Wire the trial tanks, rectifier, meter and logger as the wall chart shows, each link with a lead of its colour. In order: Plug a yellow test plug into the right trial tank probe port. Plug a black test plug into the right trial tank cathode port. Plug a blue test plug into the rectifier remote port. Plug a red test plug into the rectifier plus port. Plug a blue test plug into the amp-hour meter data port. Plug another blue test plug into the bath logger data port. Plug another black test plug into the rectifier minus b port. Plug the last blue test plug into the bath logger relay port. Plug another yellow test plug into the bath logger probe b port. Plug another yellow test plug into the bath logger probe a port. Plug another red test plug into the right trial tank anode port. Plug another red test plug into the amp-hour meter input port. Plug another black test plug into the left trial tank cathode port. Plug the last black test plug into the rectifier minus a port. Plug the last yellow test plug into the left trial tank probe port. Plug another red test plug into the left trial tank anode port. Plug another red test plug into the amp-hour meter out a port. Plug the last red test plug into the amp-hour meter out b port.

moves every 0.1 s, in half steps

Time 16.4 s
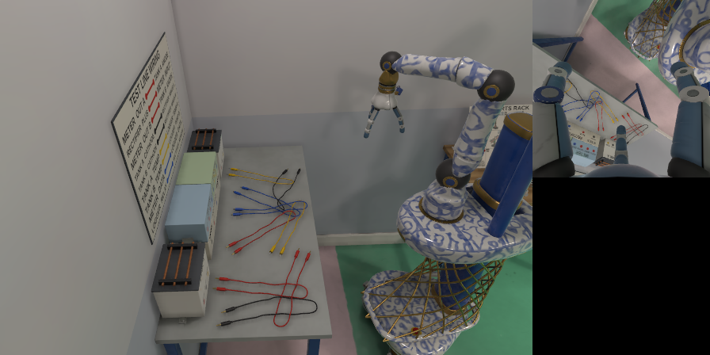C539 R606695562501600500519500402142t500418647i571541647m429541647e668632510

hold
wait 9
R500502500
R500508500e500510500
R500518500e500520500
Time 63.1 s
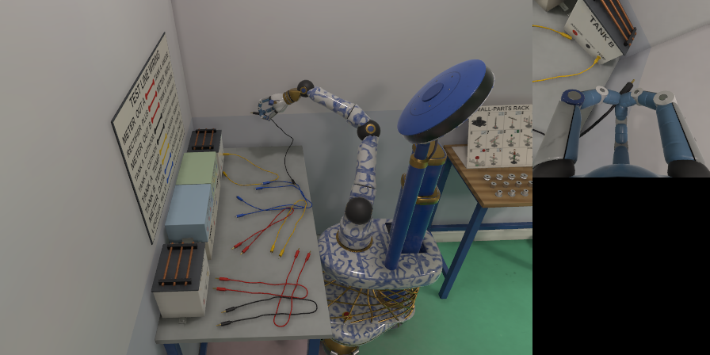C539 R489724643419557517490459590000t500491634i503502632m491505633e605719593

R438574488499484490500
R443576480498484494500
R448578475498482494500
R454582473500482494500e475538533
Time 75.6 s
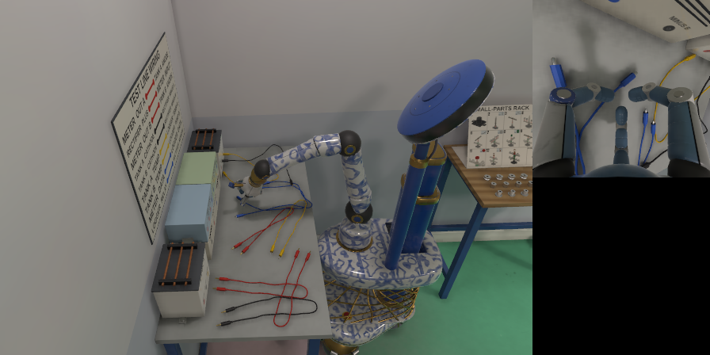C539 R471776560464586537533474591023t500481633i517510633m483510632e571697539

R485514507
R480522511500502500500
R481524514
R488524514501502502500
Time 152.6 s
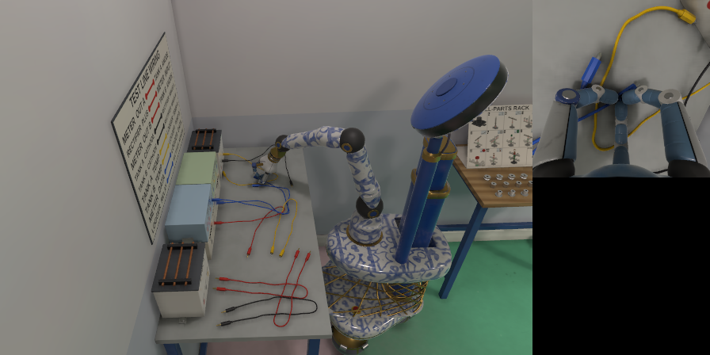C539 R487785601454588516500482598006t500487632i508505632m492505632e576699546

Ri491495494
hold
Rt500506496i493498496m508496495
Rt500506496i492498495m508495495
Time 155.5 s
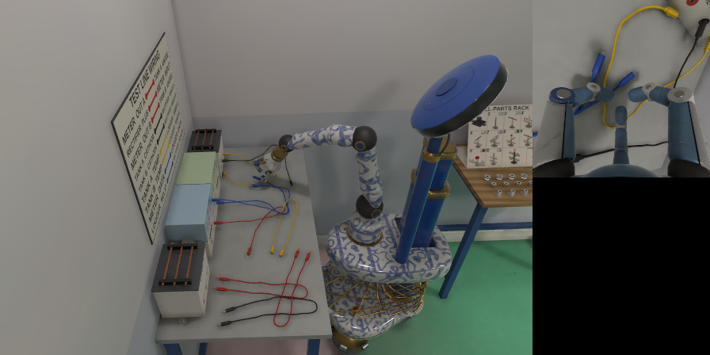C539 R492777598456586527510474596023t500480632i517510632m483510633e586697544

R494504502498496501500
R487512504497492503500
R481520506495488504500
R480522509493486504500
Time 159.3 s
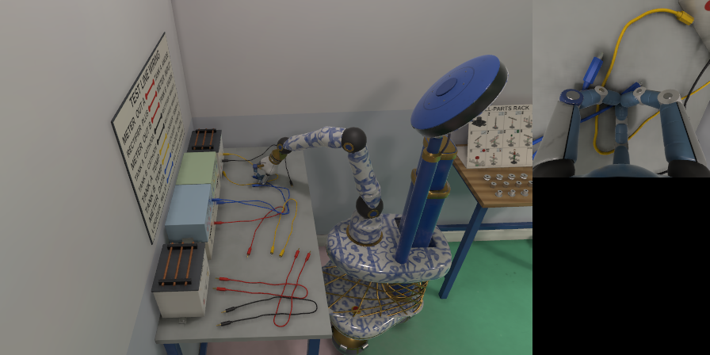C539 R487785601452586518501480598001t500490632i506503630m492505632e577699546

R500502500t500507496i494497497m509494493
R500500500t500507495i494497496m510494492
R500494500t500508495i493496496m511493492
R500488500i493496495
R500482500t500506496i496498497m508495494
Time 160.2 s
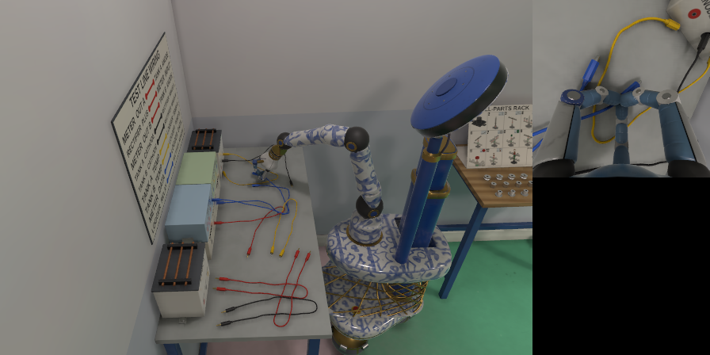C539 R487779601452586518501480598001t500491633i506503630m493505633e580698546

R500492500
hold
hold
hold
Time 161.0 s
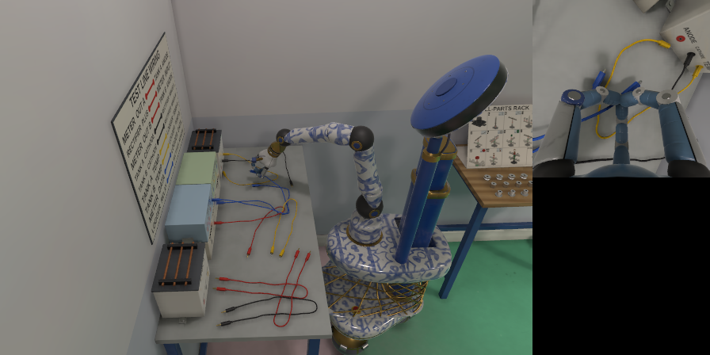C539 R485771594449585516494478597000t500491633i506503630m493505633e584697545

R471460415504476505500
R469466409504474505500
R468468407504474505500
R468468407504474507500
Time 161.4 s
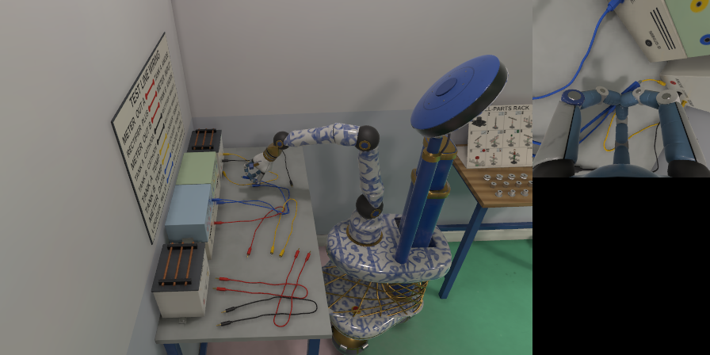C539 R477763573444582509476474594000t500491633i506503630m493505633e588696544

R468468407504474507500
R469468409504474507500t500508494
R465470410502474506500
R461472416500474506500
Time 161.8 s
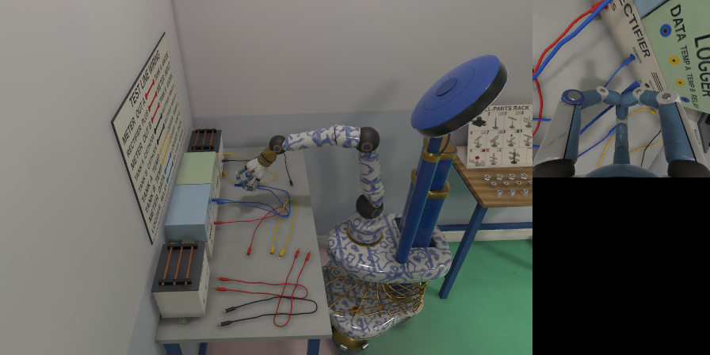C539 R470756553439579499460470586000t500491633i506503630m493505633e588696542

R451482438502482506500t500509494i492495494m512492490
R444488463501488504500t500510493i491495493m513491489
R452494482t500511492i489494491m514490487
R469498495m515490487
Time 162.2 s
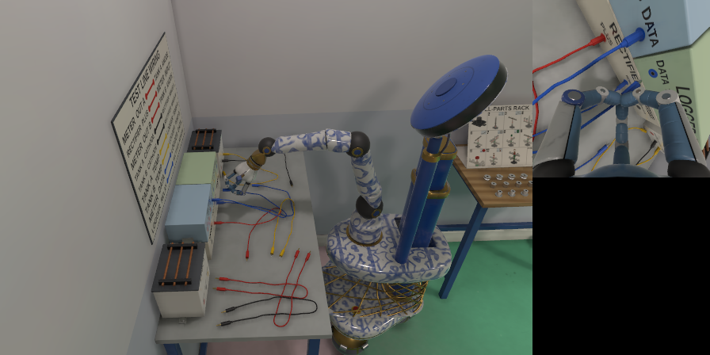C539 R460754545438578495454468583000t500491633i506503630m493506633e579699539

R485500500t500510493i491495493m513491489
Rt500508494i492496494m511492491
hold
hold
hold
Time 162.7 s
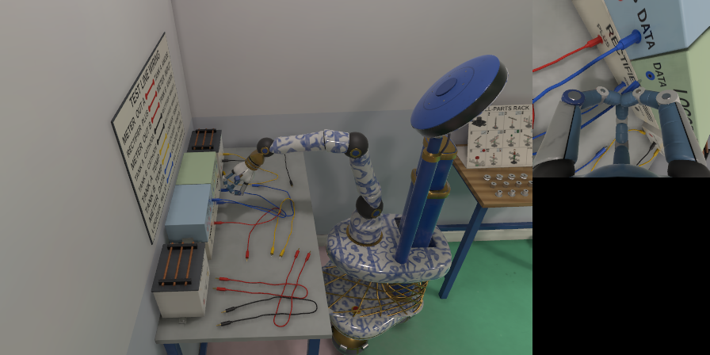C539 R458754545438578495454468583000t500491633i506503631m493506633e577699538

R494496500500502500500
R485492500499504498500
R484492501499504496500
R486494502501504497500
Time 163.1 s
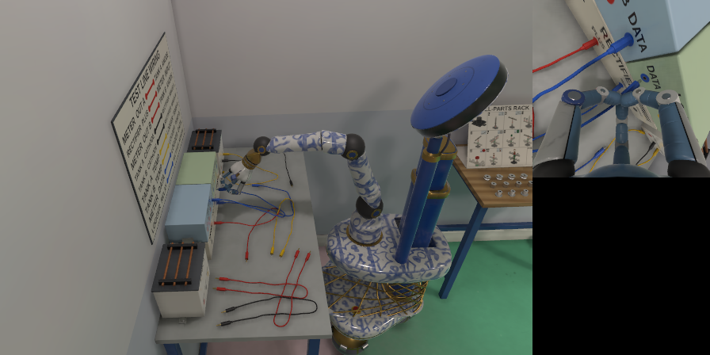C539 R455752546439579496455469584000t500491633i506503631m493506633e574700537

R490496501
R492498501500502500500
R492502502
R493506504
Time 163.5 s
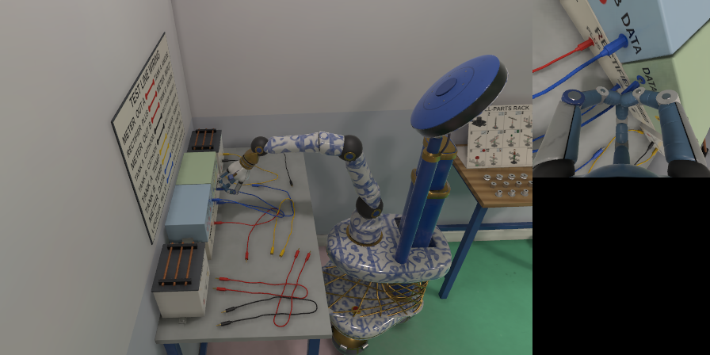C539 R454752546439579498456469584000t500491633i506503631m493506633e572701537

R493506504
R495504504
R496502501
R496500499
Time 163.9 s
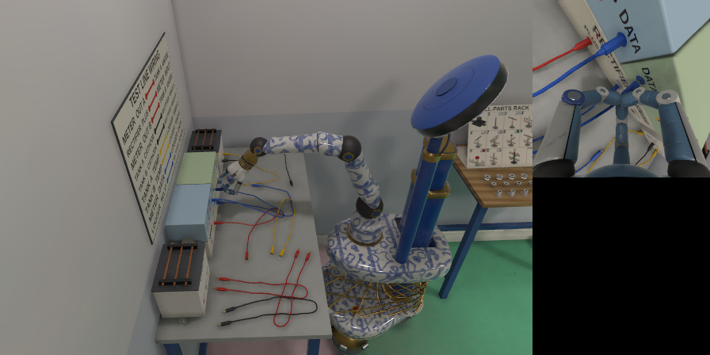C539 R452753546439579498456469584000t500491633i506503631m493505633e571701537

Rt500509494i492495494m512492490
Rt500510493i490494493m513491489
Rt500511492i489494491m515490487
Ri489493491
hold
R494500500
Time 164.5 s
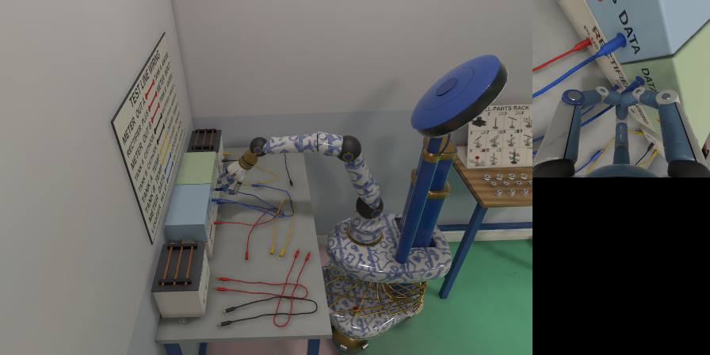C539 R452753546439579498456469584000t500491633i505503631m493505633e571702536

R490498501499500503500
R487500500
R487500500501500502500
R485500499501500504500
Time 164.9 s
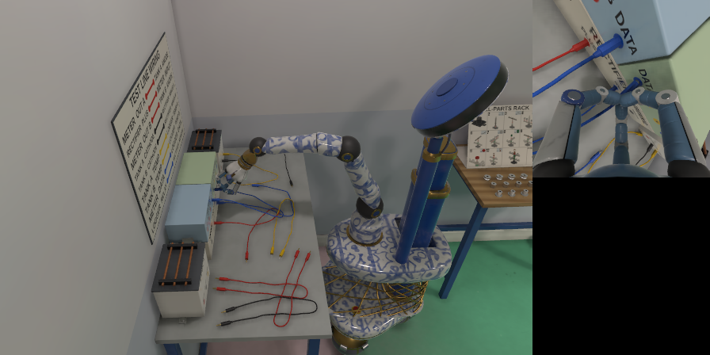C539 R451753547438579497457469585000t500491633i505503631m492505633e570702536

R481500500
R480502498
R483502499i489494491
R483502499m516491487
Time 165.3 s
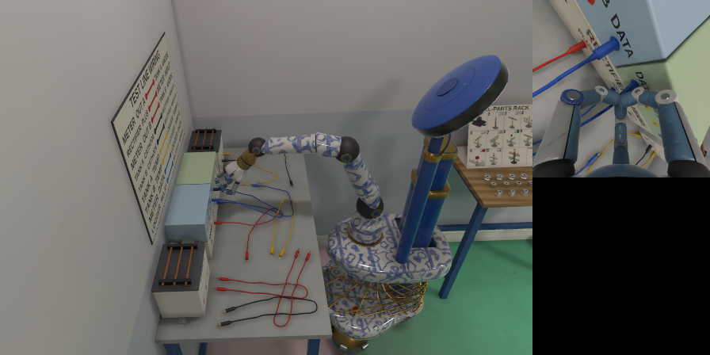C539 R450753547437578498457468585000t500490633i505502630m492504633e569702536

hold
hold
R491502499
R496502499t500508494i494498495m511495491
R497502499t500499497i503503499m501501496
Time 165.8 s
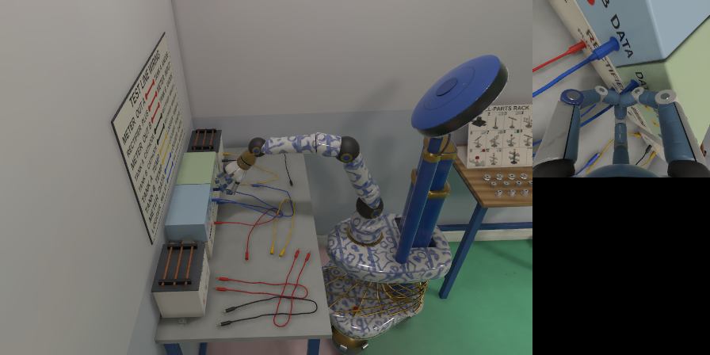C539 R450753546437578498457468585000t500490633i505502630m492504633e569702536

R500500500t500499499i504503502m499502499
R513490500t500493500i509506503m493505500
R534476502t500489502i510506503m490506501
R559462506499498498500t500491501m492504501
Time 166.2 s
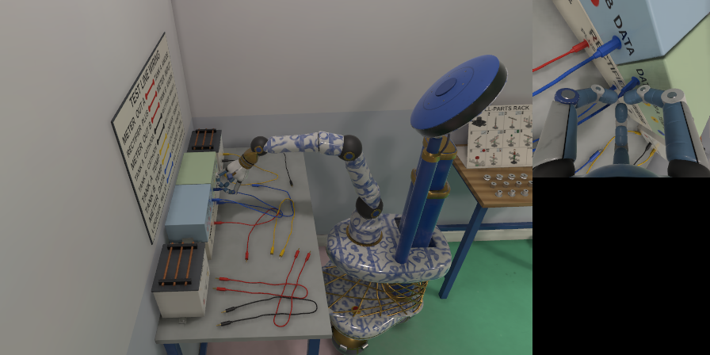C539 R453750547437577498457468584015t500483632i513507632m486508632e573701537

R577460517t500497500m497502500
R580486541501494496500
R575516564500490494500
R567534577500488494500
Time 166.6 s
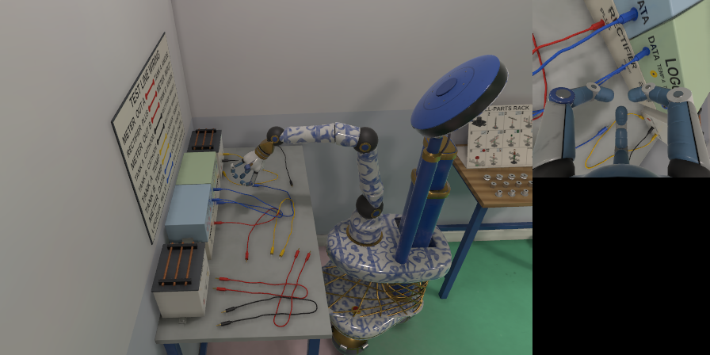C539 R468747553438578495454468583023t500480633i517510633m483510632e588696543

R564542580502488493500
R561544579501488491500
R561542579501488491500
R560544582501488491500
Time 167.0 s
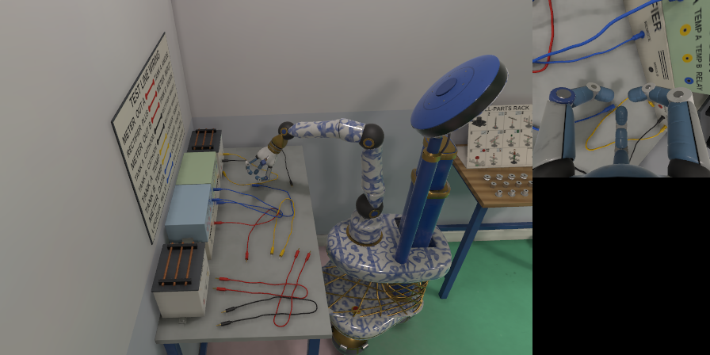C539 R484757572443581490444470577023t500480632i517510633m483510632e593696546

R559544580501488491500
R561544579502488493500
R558544576502488493500
R546544565502488493500
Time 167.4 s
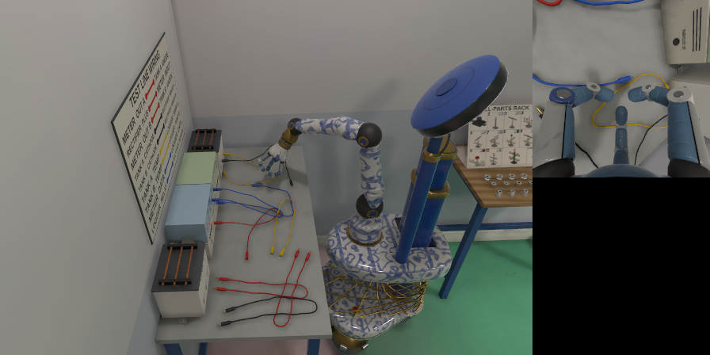C539 R497767590448584485435473571023t500480632i517510633m483510632e591696549

R533546550502492493500
R517538532503496495500
R503528516
R499514504
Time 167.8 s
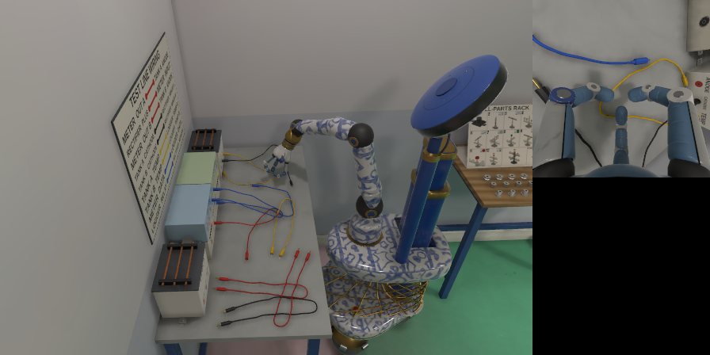C539 R502775597451586484431474568023t500480632i517510633m483510632e585697550

R500504500500500500500
hold
hold
hold
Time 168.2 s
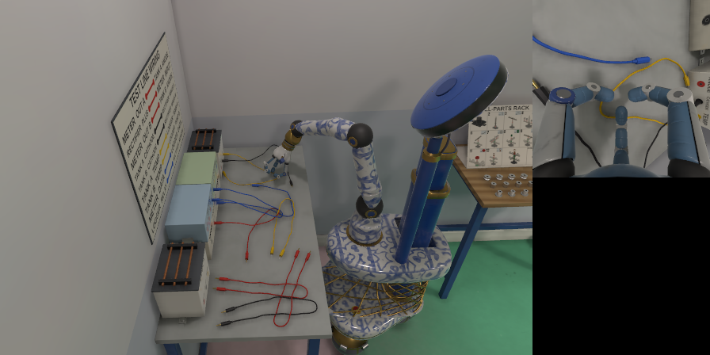C539 R502776598451586484431474568023t500480632i517510633m483510632e584697551

R494506496500498500500e490502495
R488514489500496500500
R482520485500494500500
R483526487
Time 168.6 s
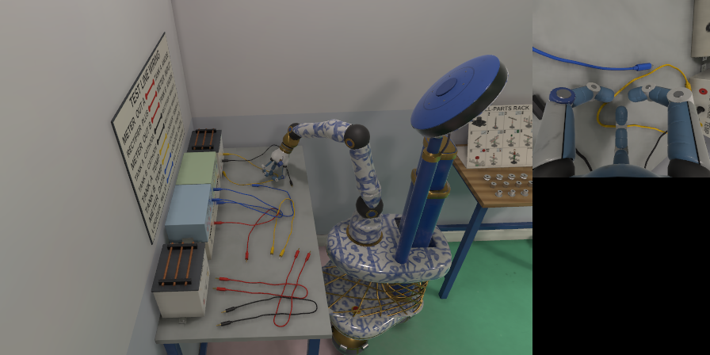C539 R499780595452586482429474566023t500480632i517510633m483510632e581698550

R485528492500498500500
R489522499500498500500
R494512502
hold
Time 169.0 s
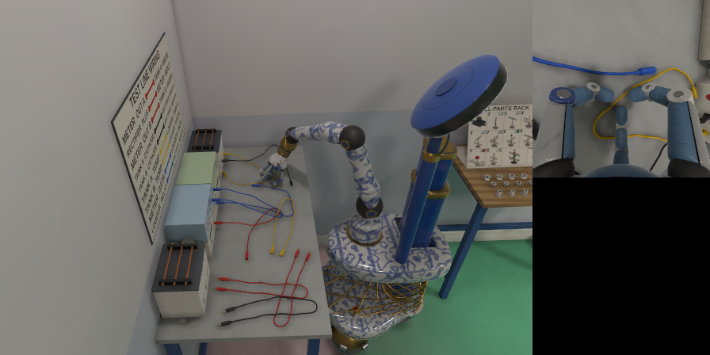C539 R497784595452586481429474565023t500480632i517510633m483510632e577699550

hold
hold
R501504502
R499506503
R497506503
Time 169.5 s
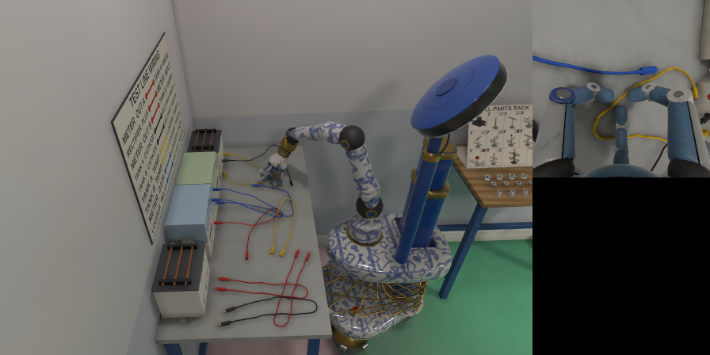C539 R497784595452586481429474565023t500480632i517510633m483510632e577700550

R497506503
R497508503
R497506503
R500500500
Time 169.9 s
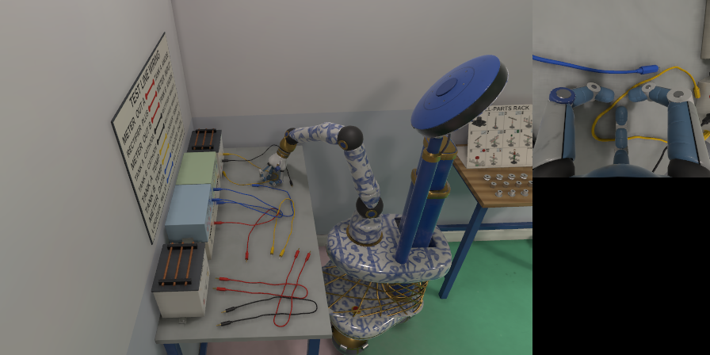C539 R496785595452586481429474565022t500481632i517510633m483510632e575700551

hold
hold
Rt500499501
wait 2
Rt500503501i496498500m503498501
Rt500505501i495497500
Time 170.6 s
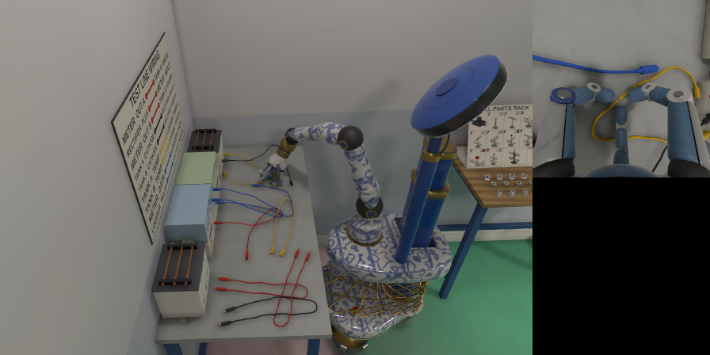C539 R497785595452586481429474565021t500481633i516509633m484510632e576700551

Rt500505500m504497500
Rt500505500i495497500m505497500
Rt500505500i495497500m505497500
Rt500504500i495497500m505497500
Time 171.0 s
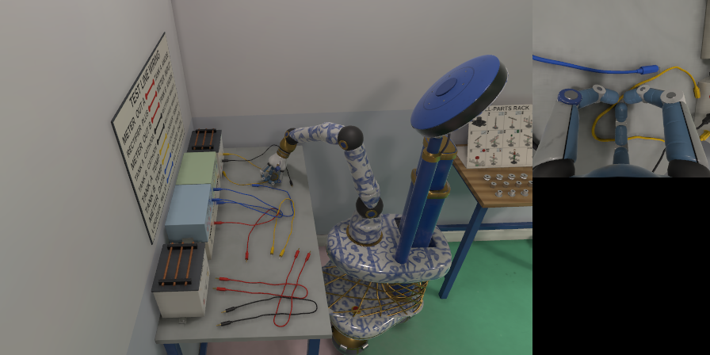C539 R496785595452586481429474565008t500488633i510506633m489506633e576700551

Rt500505500i495497500m505497500
Rt500505500i495497500m505497500
Rt500505499m505497499
R500502500t500506499i494497499m506497499
Rt500507499i494496498m506497499
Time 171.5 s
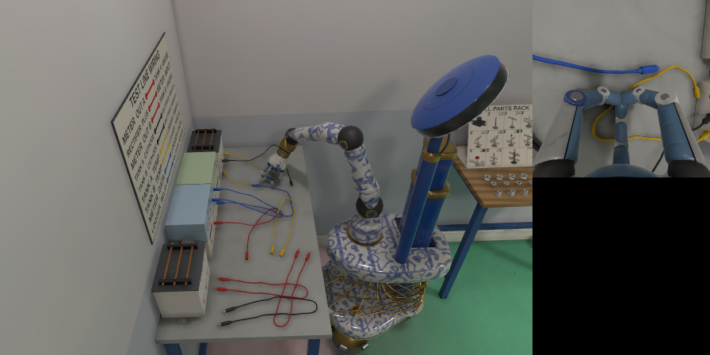C539 R497785595452586481429474565000t500493634i506504635m493504634e576700551

R500504500t500507498m506496498
R499506498t500505496i493496495m505496496
Rt500509493i488493490m510494492
Rt500511491i484490486m514491488
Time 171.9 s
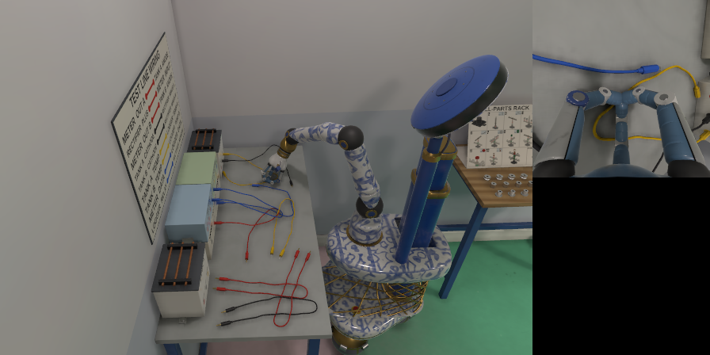C539 R497785595452586481429474565000t500494635i506504635m494504634e576700551

R499502498t500512491
R497500499
R498494501
R500490500
hold
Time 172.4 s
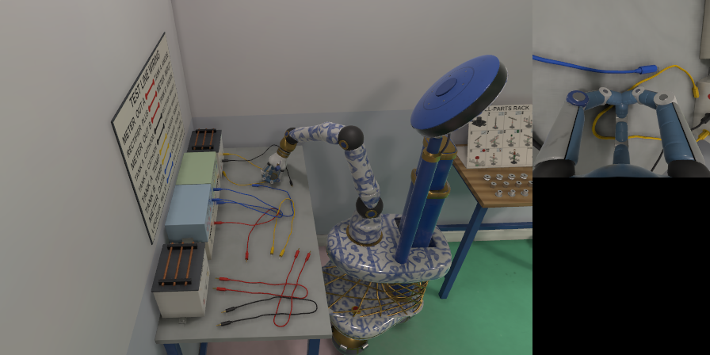C539 R497784595452586481429474565000t500494635i506504635m494504634e576700551

hold
hold
R507500510
R515498520
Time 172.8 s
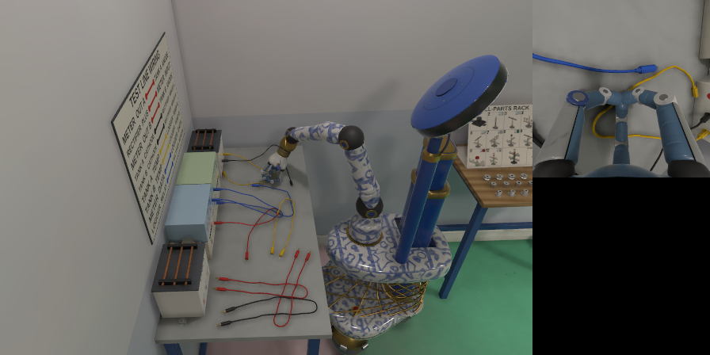C539 R497784596452586481429474565000t500494635i506504635m494504634e576700551

R522498529
R526498536
R529498539
R529498539
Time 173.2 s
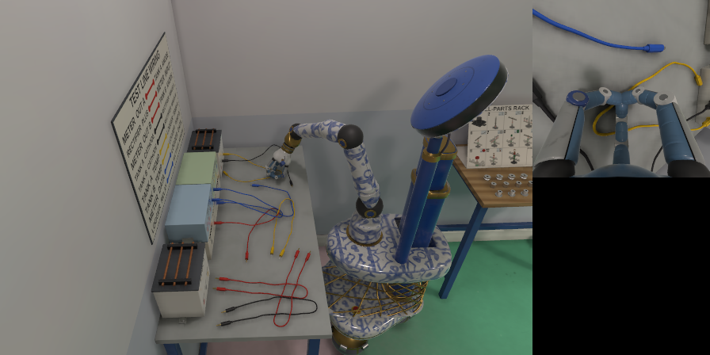C539 R503784604452586481429474565000t500494635i506504635m494504634e576700553

R529498539
R529500539
R529502539
R529502539
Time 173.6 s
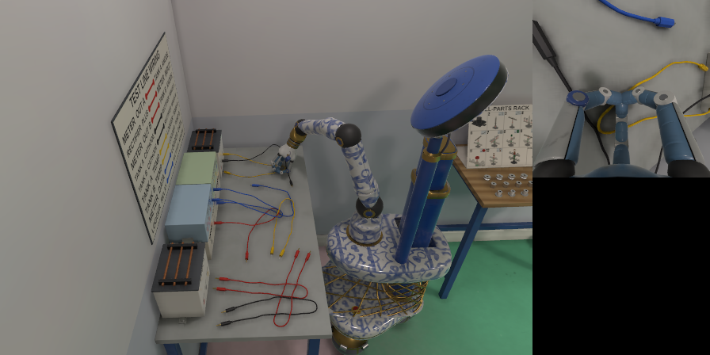C539 R509784612452586481429474565000t500494635i506504635m494504634e575701557

R529502539
R527502538
R522500531
R517502522t500511491
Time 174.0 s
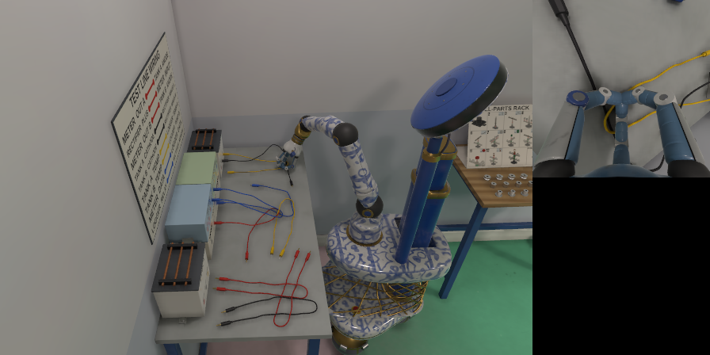C539 R515784620452586481429474565000t500494635i506504635m494504634e573703561

R510502512t500505494i491494491m508495492
Rt500495496i502501495m497501496
Rt500487499i510506497m490505498
Rt500486501i511506499m488507500
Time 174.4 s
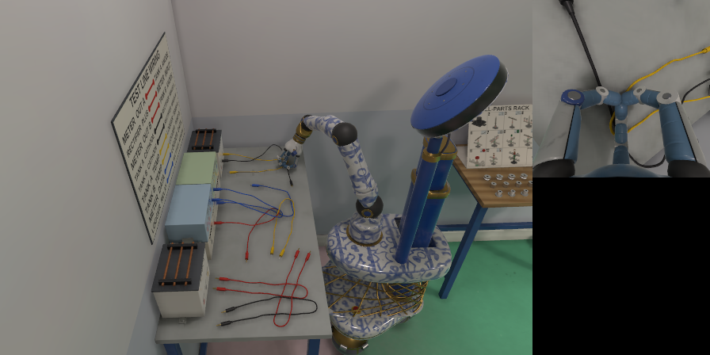C539 R516784622452586481429474565004t500489632i508505632m492505631e573703562

Rt500491501m491505502
hold
Rt500500499
hold
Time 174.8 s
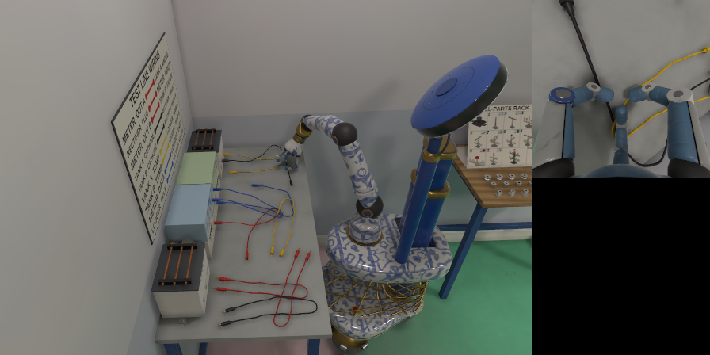C539 R516784622452586481429474565022t500480633i517509633m484509632e573703562

R500498500
R500494500m498501501
R498484501
R500474500m499500500
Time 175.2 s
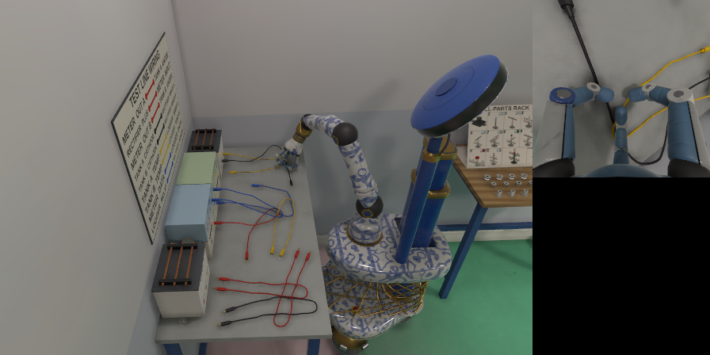C539 R516782622452586481429474565023t500480633i517509633m482510633e573703561

R500464500m500500499
R500458500
R500464500m501500500
R500476500
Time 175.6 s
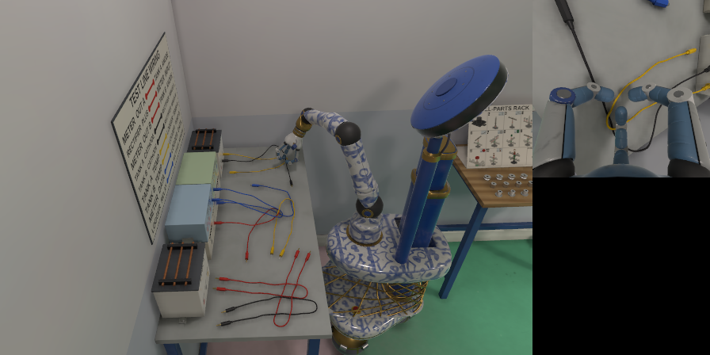C539 R516774622452586482429474565023t500480633i517509633m483510632e576701560

R500488500
hold
hold
hold
hold
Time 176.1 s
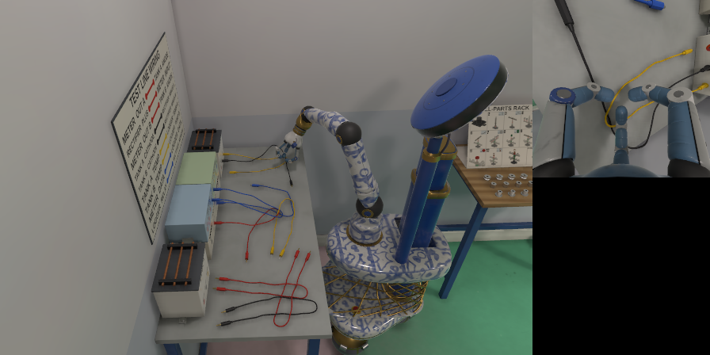C539 R516773622452586481429474565023t500480633i517509633m483510633e576701560

R503490495500488500500
R505482488500476500500
R506486479500460500500
R505492471500446500500
